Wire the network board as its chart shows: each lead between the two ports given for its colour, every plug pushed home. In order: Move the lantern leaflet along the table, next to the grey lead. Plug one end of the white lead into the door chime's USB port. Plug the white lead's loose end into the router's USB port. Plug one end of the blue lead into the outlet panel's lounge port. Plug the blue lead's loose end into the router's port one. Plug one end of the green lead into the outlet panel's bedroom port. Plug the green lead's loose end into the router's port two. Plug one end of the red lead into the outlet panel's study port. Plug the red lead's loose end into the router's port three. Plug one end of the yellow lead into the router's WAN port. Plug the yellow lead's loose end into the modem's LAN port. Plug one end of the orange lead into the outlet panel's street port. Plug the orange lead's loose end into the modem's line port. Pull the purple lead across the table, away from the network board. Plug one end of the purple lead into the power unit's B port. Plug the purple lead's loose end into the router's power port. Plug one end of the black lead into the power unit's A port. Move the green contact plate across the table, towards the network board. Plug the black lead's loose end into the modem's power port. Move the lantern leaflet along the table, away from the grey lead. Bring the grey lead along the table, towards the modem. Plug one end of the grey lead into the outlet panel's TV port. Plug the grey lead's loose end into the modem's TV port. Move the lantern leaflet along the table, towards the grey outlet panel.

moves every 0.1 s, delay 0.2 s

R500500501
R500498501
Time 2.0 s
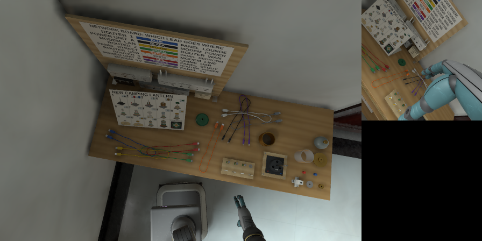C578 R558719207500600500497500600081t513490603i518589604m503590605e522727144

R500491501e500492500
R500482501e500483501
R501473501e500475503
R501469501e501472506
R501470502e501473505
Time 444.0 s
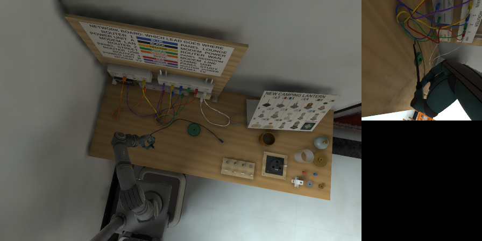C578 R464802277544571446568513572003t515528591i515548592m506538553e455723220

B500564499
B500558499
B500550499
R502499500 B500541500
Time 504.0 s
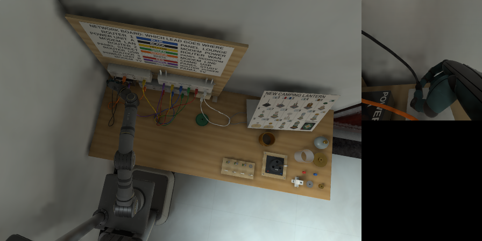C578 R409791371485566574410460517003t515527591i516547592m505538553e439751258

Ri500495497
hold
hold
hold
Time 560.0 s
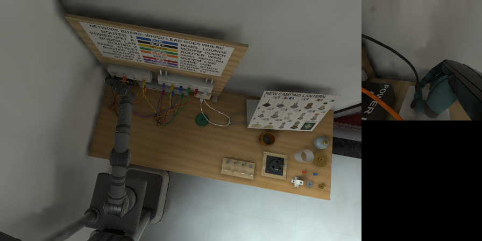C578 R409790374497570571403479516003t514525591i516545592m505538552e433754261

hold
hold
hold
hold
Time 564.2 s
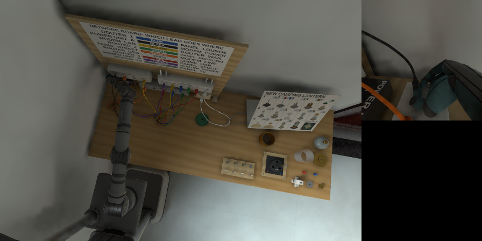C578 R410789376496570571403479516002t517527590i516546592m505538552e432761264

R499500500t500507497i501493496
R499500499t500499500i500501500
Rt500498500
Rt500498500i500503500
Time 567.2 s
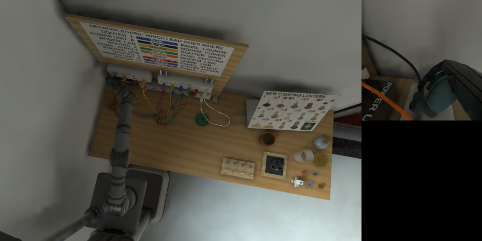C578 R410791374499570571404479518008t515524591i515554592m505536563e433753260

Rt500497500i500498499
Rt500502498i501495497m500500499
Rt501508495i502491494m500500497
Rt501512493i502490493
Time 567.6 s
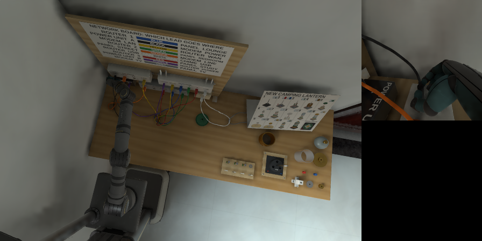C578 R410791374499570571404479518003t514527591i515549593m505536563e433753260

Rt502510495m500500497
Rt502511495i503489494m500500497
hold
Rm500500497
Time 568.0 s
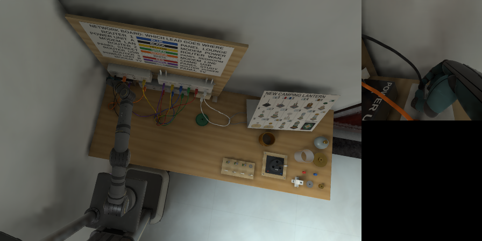C578 R410791374499570571404479518001t514528589i515547591m505536560e433754260

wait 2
Rm500500498
R501498500
hold
Rm500501499
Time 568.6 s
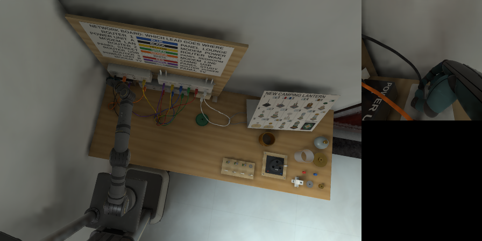C578 R410791374498570571404479518001t514528590i515547592m505536555e433753260

R501498500
hold
hold
Rt501510496i502490494m500501499
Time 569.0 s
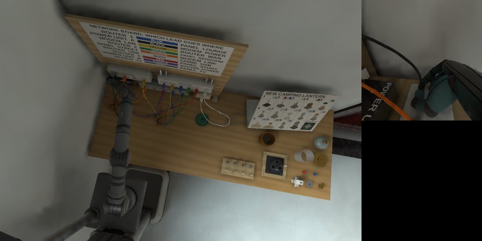C578 R410791374498570571404479518001t515528590i515547592m505537554e433754261

Rt501511495i502489493
Rt502517491i503484489
Rt503520488i503481486
R500499500t503521487i503480485
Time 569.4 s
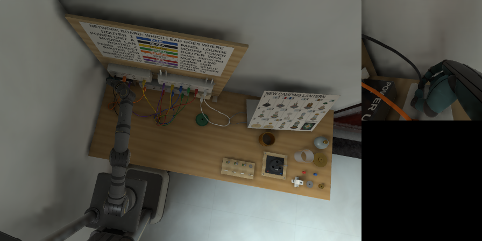C578 R410791374499570571404479519001t515528590i517547592m505538553e433754260

hold
R502499501t502516491i503486490
R502499502t502517490i503485489
R503500504t503518488i504484487
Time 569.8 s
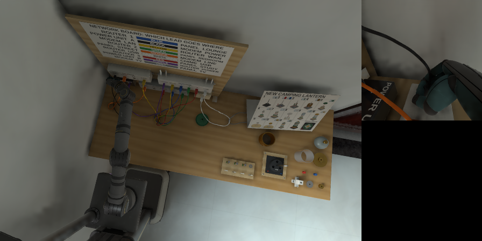C578 R410791374499570571404479518000t515533588i517541589m505538552e433754261

R503500505t503520487i504483486
R504500506i504482485
R504501507
R504501508t503521486
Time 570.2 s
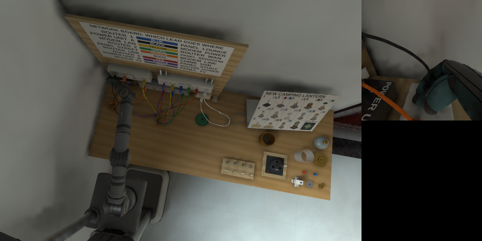C578 R410791375498570571404479518000t515533589i517541590m505538552e433755261

R505501508t503521485i504482483
R504501506
hold
R503499503
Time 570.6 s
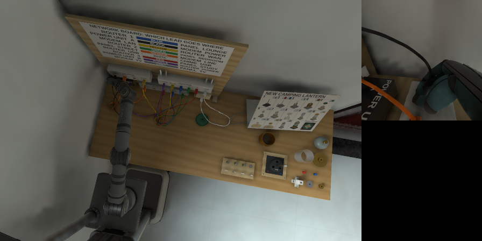C578 R411792376498570571404479518000t515534590i517540591m505539552e432758263

hold
hold
hold
R502499501
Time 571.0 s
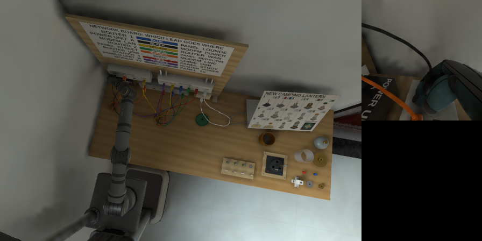C578 R411792377498570571404479518000t515534590i517540591m505538552e432759263

R502500502
R501501502
R501502502
R500502502
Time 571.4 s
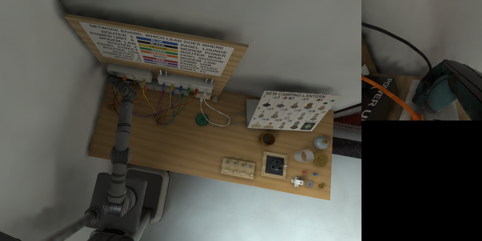C578 R411792377498570571404479518000t515534590i517540591m505538552e432760263

R500502501
hold
R500501500
Rt503518488i504484486
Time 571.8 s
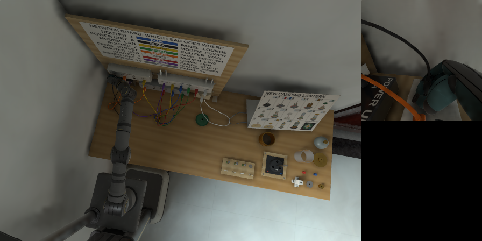C578 R411793378499570571404479518000t515534590i517540591m505538552e432761264

Rt502516490i503486489
hold
hold
hold
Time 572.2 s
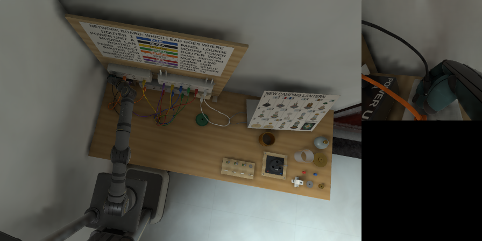C578 R411793378499570571404479518000t515534590i517540591m505538552e432761264

hold
R500499499
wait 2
Rt501512493i502489492
Rt501511494i502490493
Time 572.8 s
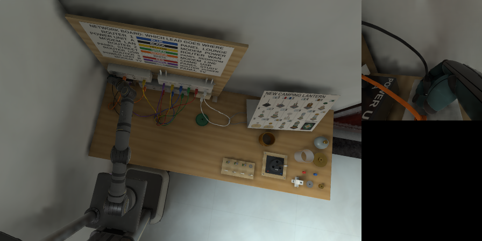C578 R411793378499570571404479518000t515534590i516540591m505538552e432760264

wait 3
R500500500
R500501500
hold
Rt501512493i502489492
R501501499t501511494i502490493
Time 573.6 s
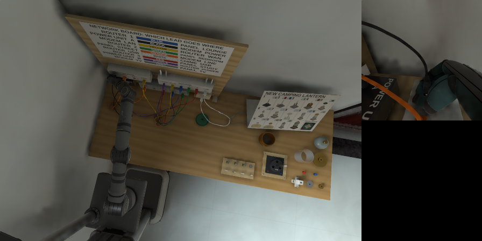C578 R410793378499570571404479518000t515534590i517540591m505538552e432761264

Rt500509495i501494495
Rm500499501
Rt501510494i502492494
R500499500t502514491i502488491
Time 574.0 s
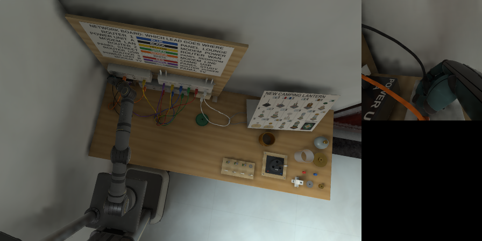C578 R410794378498570571404479518000t515534590i517541591m505538552e432760264

Rt502516490i503485488
Rt502512493i503488492m500501499
Rt501510494i502490493
hold
R501500500
Rt502512493i503489492
R500501500t502514491i503487490
Rt502515490i503488490
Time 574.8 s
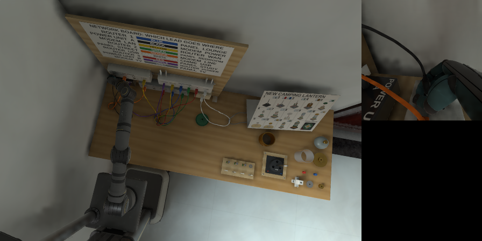C578 R410794378499570571404479518000t515534590i516541591m505538552e432761264

Rt503517489i504486489m500500501
Rt503519487i504484487
Rt503520485i504483485
Rt503516489i504486489m500500499
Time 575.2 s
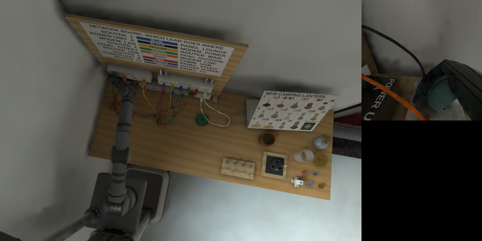C578 R410794378499570571404479518000t515534590i516541591m505538552e432761264

Rt502514491i503488491m500499500
Rt502516489i503487489
Rt503517487i504485487
Rt503518486i504484486m500500501
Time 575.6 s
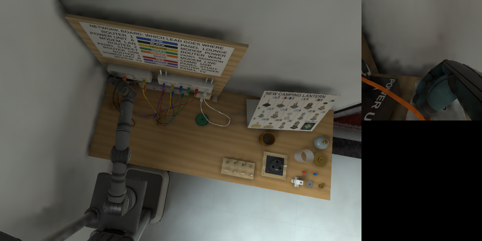C578 R410794378499570571404479518000t515534591i516541591m505538552e432761264

Rt503519486
hold
Rt503516489i504486489m500501498
Rt502511492i503490492
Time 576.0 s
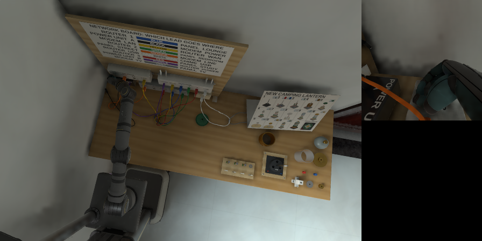C578 R410794378499570571404479518000t515534590i516541591m505537553e432761264

Rt501507495i502494495
Rt500503497i501498497m500501498
Rt500500499i500501500
Rt500500499m500499502
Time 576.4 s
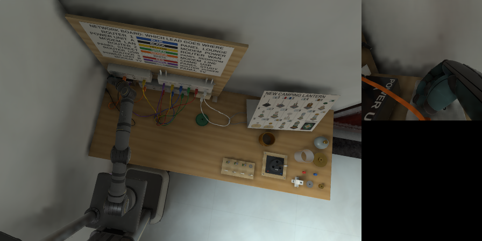C578 R410794378499570571404479518000t515534590i516541591m505538552e432761264

Rm500498504
Rm500498505
R500498495t500500499i500500499
R497495481t500496500i500505500e510467484
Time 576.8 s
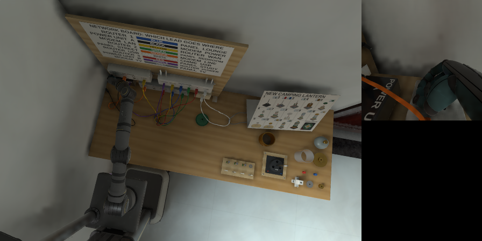C578 R410794378499570571404479518000t514533590i516543591m505538552e432761264

R494491466500500501500t500490502i499513501m500498503
R490489451500499501500t500487502i498516501m500500506
R487490440
R486493433500499501500t500495500i499505500m500501504
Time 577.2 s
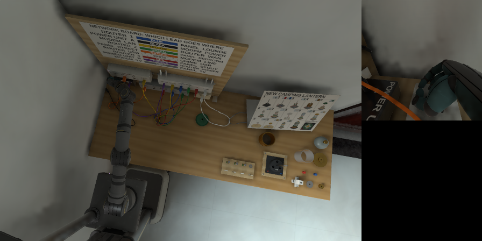C578 R409793374498570571404479519000t514529590i516548591m505536556e434753260

R485496430499501502500t500499499
R485497439499504506500
R484495459499508512500e505478467
R485492480499511517500i500499500
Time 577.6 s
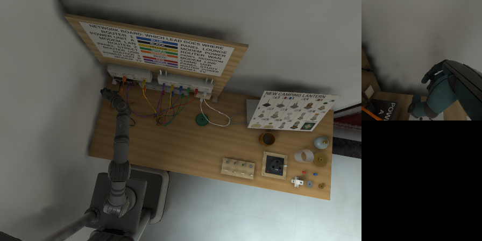C578 R405790353497569572404477518015t514520591i514559592m505536562e438734244

R487490497499513520500t500501500
R489489505498513521500
R492489509498514521500
R494489511498514521500
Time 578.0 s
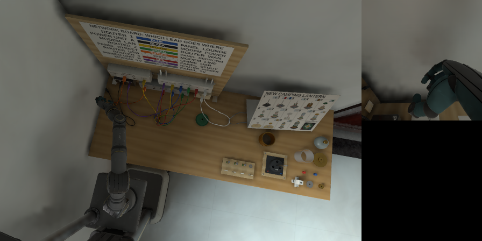C578 R399788343494569572412463528015t514520590i514558592m505536562e439728235

R496490511498514521500
R497491511498514520500
R499492510498515520500
R500493510498515520500
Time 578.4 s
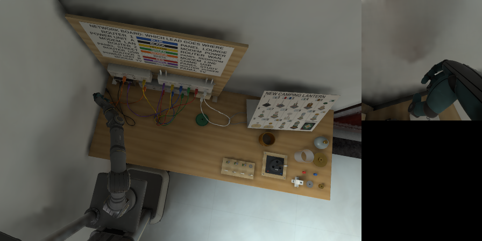C578 R396785346489569572429444542014t514521590i514558592m505536562e439729236

R502495509497515520500
R503497508497515520500
R505499507496515520500
R505500506496515520500
